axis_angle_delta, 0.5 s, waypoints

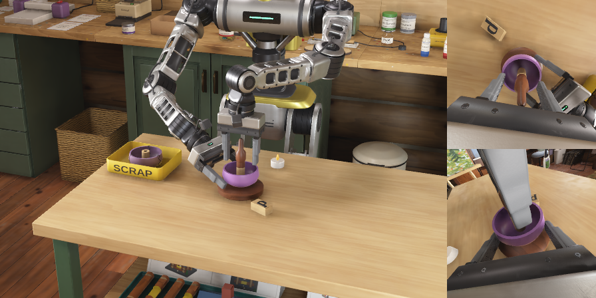R 571 53 36, 36 82 -43, 92 -40 0, 92. L 577 70 96, 0 0 -100, -8 -100 0, 67. Camera 2099 496 815, -87 -27 -40, -30 96 0

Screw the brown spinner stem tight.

right position: -0.2 -0.1 -0.5; rotation: -0.91 0.41 0.08 1.5
left position: -0.4 1.2 7.2; rotation: -0.34 -0.89 0.32 3.3; gripper: 8.6
